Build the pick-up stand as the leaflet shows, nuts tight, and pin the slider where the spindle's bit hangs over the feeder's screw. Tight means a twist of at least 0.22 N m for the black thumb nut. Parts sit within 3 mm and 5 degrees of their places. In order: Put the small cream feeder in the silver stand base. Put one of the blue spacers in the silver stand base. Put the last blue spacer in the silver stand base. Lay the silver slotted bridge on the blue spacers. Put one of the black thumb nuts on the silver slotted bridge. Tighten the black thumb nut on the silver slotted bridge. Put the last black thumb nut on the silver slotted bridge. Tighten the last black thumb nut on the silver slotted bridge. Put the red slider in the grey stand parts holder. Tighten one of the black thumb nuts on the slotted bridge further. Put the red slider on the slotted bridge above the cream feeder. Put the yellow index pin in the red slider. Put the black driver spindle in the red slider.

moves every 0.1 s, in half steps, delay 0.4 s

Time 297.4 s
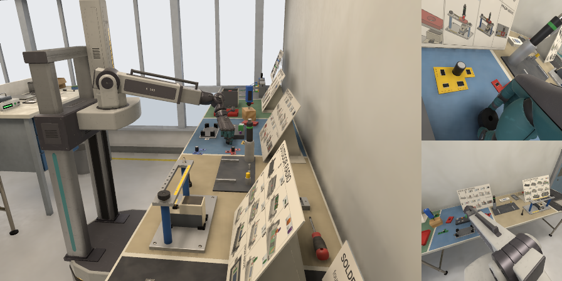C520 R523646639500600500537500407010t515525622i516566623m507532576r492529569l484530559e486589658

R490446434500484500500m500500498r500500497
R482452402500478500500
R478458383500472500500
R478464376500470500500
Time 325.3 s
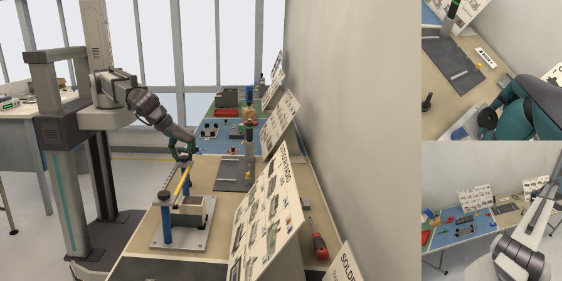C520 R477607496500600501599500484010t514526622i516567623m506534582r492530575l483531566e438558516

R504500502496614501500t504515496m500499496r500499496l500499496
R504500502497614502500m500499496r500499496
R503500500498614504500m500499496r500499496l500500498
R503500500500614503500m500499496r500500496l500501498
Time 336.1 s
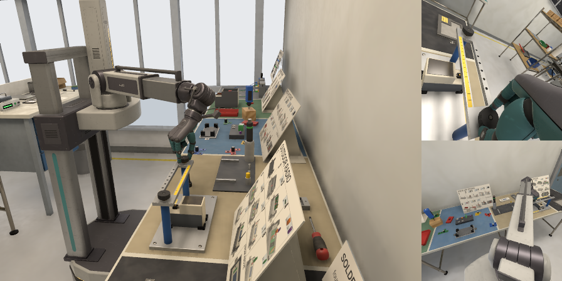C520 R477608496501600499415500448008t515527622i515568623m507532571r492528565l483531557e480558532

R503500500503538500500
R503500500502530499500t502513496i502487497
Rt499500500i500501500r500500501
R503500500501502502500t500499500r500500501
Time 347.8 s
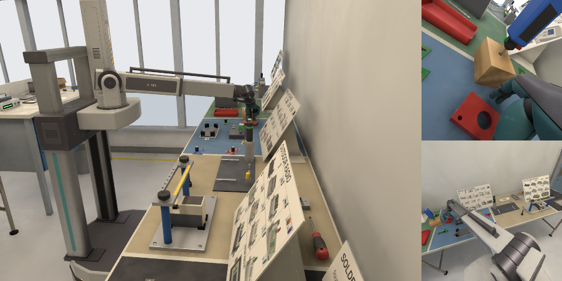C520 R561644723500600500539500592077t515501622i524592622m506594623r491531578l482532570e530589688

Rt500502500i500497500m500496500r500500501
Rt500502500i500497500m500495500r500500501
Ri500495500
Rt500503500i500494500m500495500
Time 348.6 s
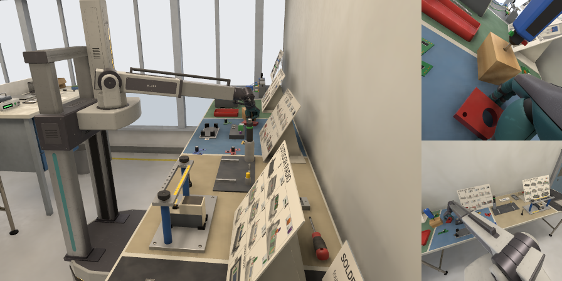C520 R561645723500600500539500592060t515509622i524584623m506584623r491531579l481532571e530591688

Rt500508499i499495500m500496499r500500498l501500499
Rt501516498i499490500m500492498r500499496l502500497
Rt501522496i499488499m500489497r500499496l502499496
Rr500499496l502499496
Rt501523496i499487499m500488498r500499496l502499496
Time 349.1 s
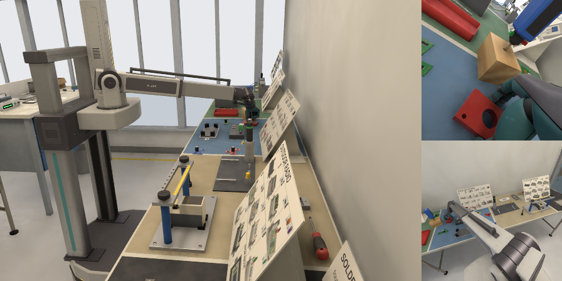C520 R561645723500600500539500592055t515511622i524581623m506581623r491531578l482532570e530591688

R499486496r500499496l501499496
R500462490500502500500r500499496l501499496
R497442468500504500500i499488499r500499496l501500497
R491430433500508500500r500499496l501500497
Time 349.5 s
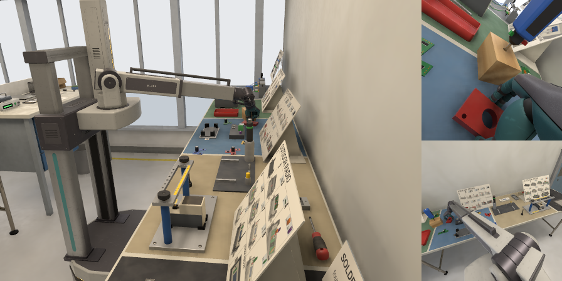C520 R561645723500600500539500592053t515512622i524580623m506580623r491530574l483531565e530591688

R486432402500512500500r500499496
R486436384500516500500r500499496l500501498
R484440378501516502500r500500496
R483442377501516502500
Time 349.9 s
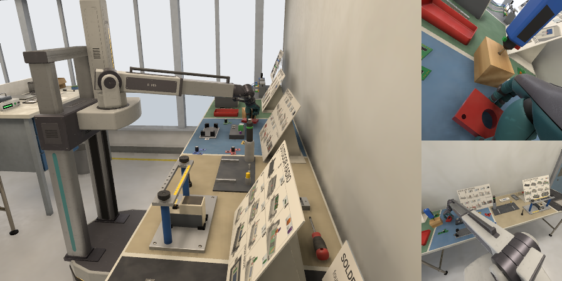C520 R560637719500600500541500591053t515512622i524580623m506580623r492529570l484530561e528582682

R482444375498516501500
R484446374498516501500t502523495r500500497l500500499
R482448375498516501500
R481448374500518500500
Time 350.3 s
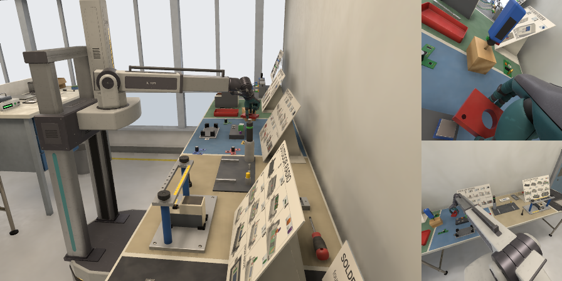C520 R557624695500600501551499586053t515512622i524580623m506579623r492528566l483531557e521571661

R478450373498518501500
R480450372498516501500
R478454373498516501500
R475456373500518500500
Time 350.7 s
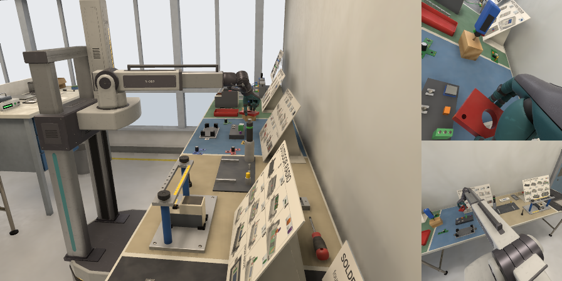C520 R553613669500600501561499579053t515512622i524580623m506580623r492528565l483531556e513562640

R473460372500518500500
R471462370498518501500
R470466369500516503500
R469468370500516503500
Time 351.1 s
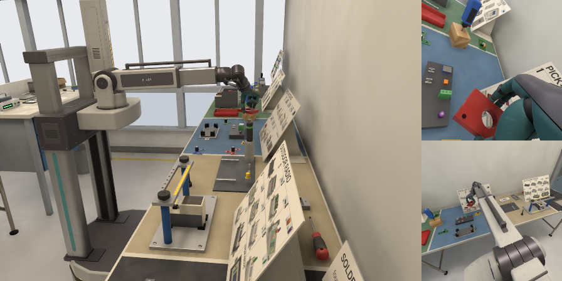C520 R548603643500600501570499571053t515512622i524580623m506580623r492528564l483531556e505554620

R467472371498518501500
R463474369498518501500
R463478369498518501500
R460482369498518501500
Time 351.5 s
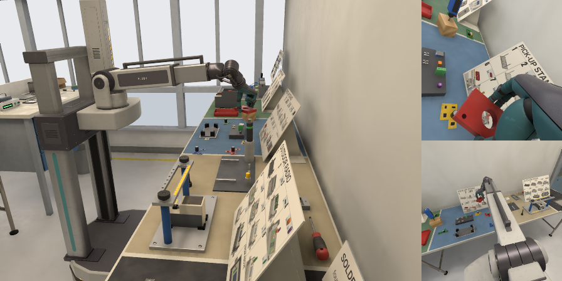C520 R541595616500600501579499562053t515512622i524580623m506580623r492528564l483531556e497548599

R459486370498518501500
R456490369498518501500
R454492370498518501500
R451496373498516501500
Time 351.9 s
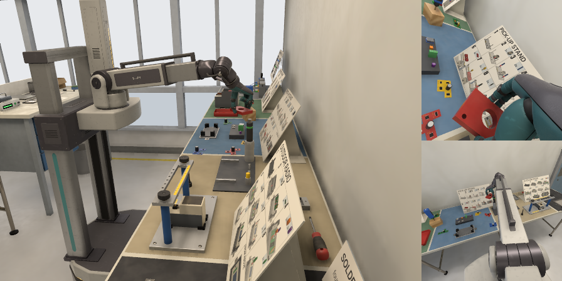C520 R533590589500600501586500551053t515512622i524580623m506580623r492528564l483531556e488544579

R451500376500516500500
R449504374500518500500
R447506373498518501500
R445508375498518501500
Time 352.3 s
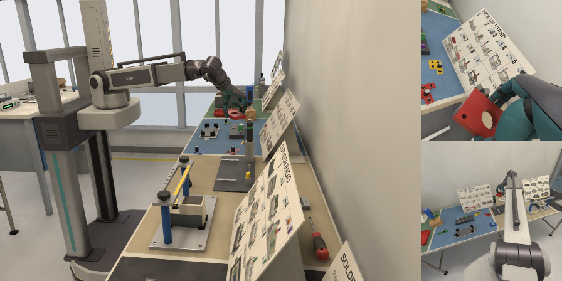C520 R523588563500600501592500540053t515512622i524580623m506580623r492528564l483531556e478542559

R444512377498518501500
R444514377498518501500
R444516380498516501500
R441518380498516501500
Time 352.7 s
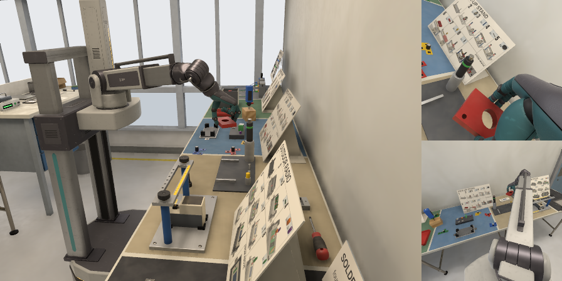C520 R510590533500600501596499526053t515512622i524580623m507580623r492528564l483531556e467543539

R441520383498516501500
R441522383498518501500
R441524383498518501500
R439524384498516501500
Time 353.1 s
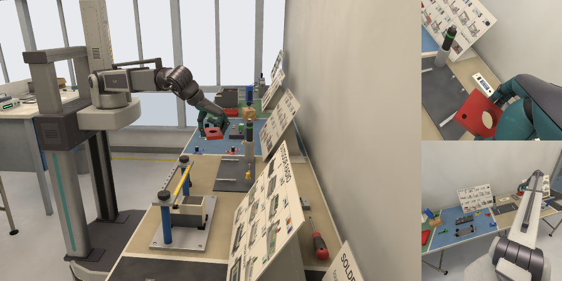C520 R499593511500600501599500516053t515512622i524580623m507580623r492528564l483531556e457546520

R440524385498516501500
R440526388498516501500
R446528401498514501500
R459528421498512501500
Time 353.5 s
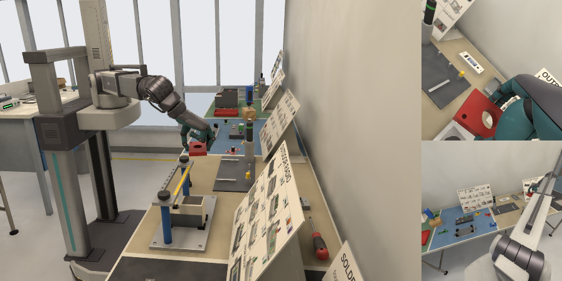C520 R486597486500600501600500503053t515512622i524580623m507580623r492528564l483531556e445550500

R475522451497508500500
R490510480
hold
hold
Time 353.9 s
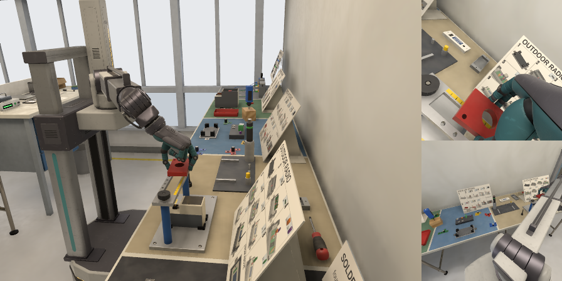C520 R473604462500600501600500492053t515512622i524580623m507580623r492528564l483531556e436555483

hold
hold
hold
R503498505
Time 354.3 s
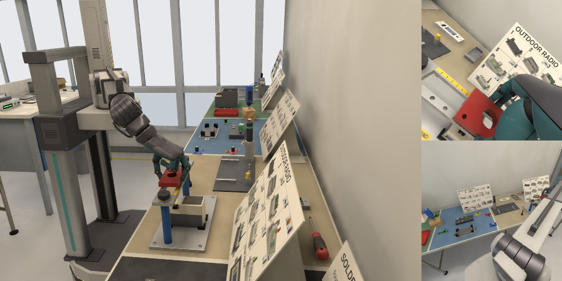C520 R471606459500600501600500490053t515512622i524580623m507580623r492528564l483531556e434557481

hold
hold
Rt501522495i500488499m499487497r500501498l501500501
hold
R502498503
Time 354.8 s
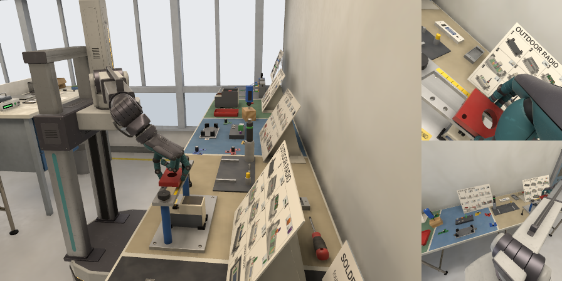C520 R471606459500600500600500490053t515512622i524580623m507580623r492528564l483531556e434557481

R504498502498502501500
R504500502498506501500
R504504502498504501500
R502508503
R503508500
R503508500
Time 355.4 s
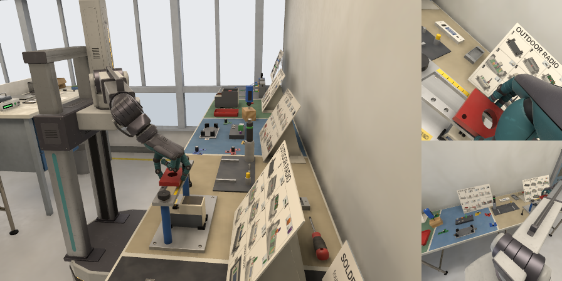C520 R472606459500600500599500488052t515512622i524580623m506580623r492529564l483531556e435557482

R501506502
R501506502
R501504502
hold
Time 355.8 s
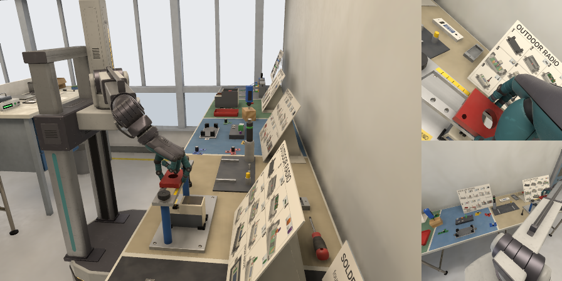C520 R472608459500600499599500488052t515512622i524580623m506580623r492529564l483531556e435558483

hold
hold
R502502499
hold
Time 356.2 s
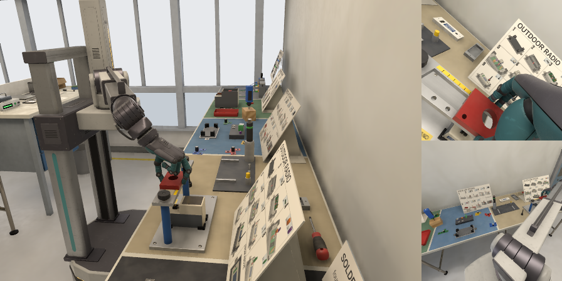C520 R472609459500600499599500488052t515512622i524580623m506580623r492529564l483531556e435559483

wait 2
R504478502
R506454508
R519444533
R531450561
R545464591
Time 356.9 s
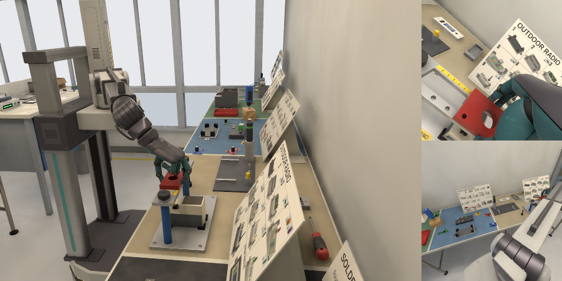C520 R472607459500600499599500488052t515512622i524580623m506580623r492529564l483531556e435558483

R555482608
R558496616
R557504614
R556514613
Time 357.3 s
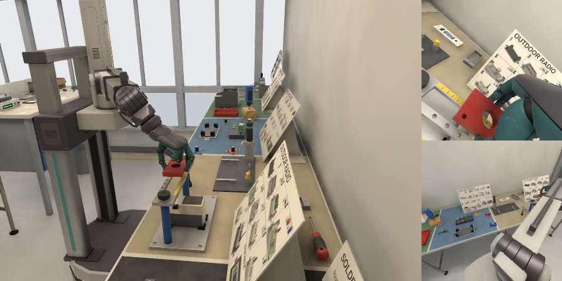C520 R476598468500600499599500488052t515512622i524580623m506580623r492529564l483531556e439549493

R556522613
R555532611
R554542607500500497500
R553552605
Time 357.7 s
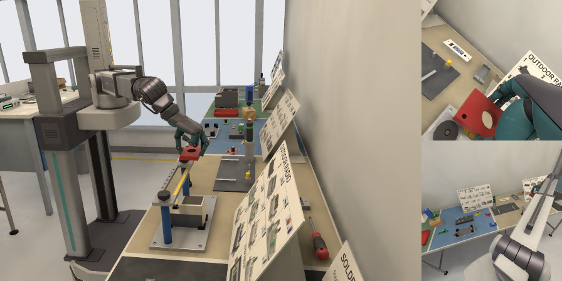C520 R488598491500600499599500488052t515512622i524580623m506580623r492529564l483531556e449550516

R552556603
R549562600
R549568596
R546572592
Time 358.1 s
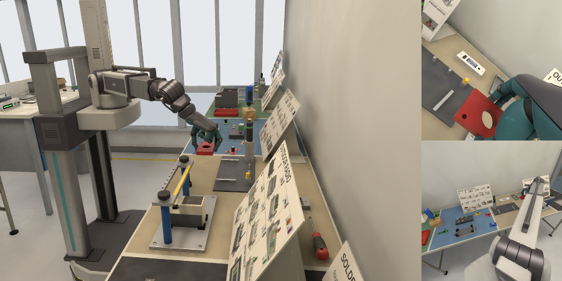C520 R499606514500600499599499488052t515512622i524580623m506580623r492529564l483531556e456558537

R545574591
R540580584
R534580569
R521572544
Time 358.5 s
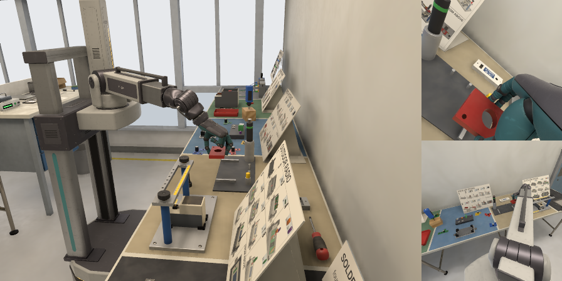C520 R511621537500600499599499488052t515512622i524580623m506580623r492529564l483531556e464570554

R510556520
R503532505
hold
hold
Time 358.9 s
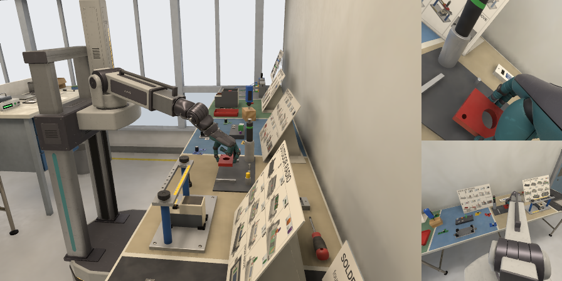C520 R517636551500600499599499488052t516512622i524580623m506580623r492529564l483531556e470583566

hold
hold
hold
R498500497
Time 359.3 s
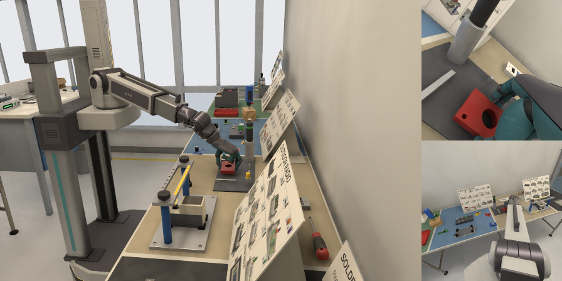C520 R518642552501600499599499488052t515512622i524580623m506580623r492529564l483531556e470587567

hold
hold
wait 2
R501502502
R502504503
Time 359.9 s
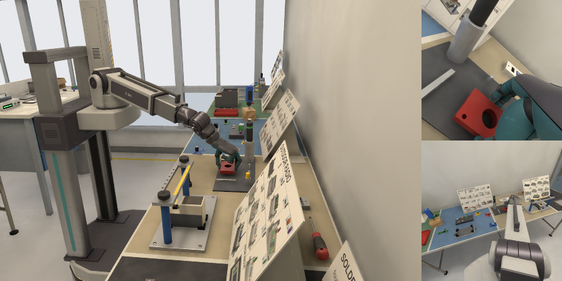C520 R518642552501600499599499488052t515512622i524580623m506580623r492529564l483531556e470587566

R501508502
R500510500
R502508499
R503506500
R502500499
hold
